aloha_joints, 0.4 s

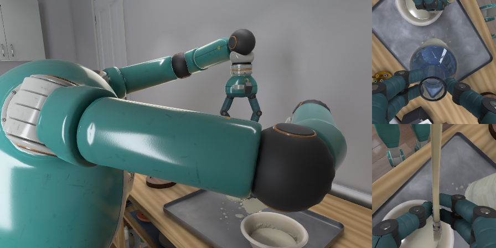R joints 82 53 -61 90 114 -87 -20, 435 -98 146, -38 38 -84, 35 90 25, 1, tips 0 -8 145, 12 11 146, -12 11 146. L joints 110 44 -67 91 -78 99 -120, 470 43 279, 0 0 -100, -97 22 0, 26, tips 0 22 146, 12 -20 146, -12 -22 146. Torso joints 458. Base. Camera 160 -648 447, 21 96 -21, 98 -22 -3
[1.913, 0.761, -1.173, 1.593, -1.368, 1.729, -2.090, 0.20, 0.000, 0.022, 0.146, 0.012, -0.020, 0.146, -0.012, -0.022, 0.146, 1.424, 0.930, -1.063, 1.579, 1.993, -1.520, -0.351, 0.01, 0.000, -0.008, 0.145, 0.012, 0.011, 0.146, -0.012, 0.011, 0.146, 0.458, 0.000, 0.000, 0.000]

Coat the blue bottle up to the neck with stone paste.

[1.892, 0.748, -1.139, 1.588, -1.387, 1.758, -2.813, 0.08, 0.000, -0.010, 0.130, 0.012, 0.002, 0.136, -0.012, 0.003, 0.136, 1.455, 0.757, -1.141, 1.004, 2.163, -1.830, -0.696, 0.00, 0.000, 0.021, 0.128, 0.012, -0.015, 0.132, -0.012, -0.011, 0.136, 0.458, 0.000, 0.000, 0.000]
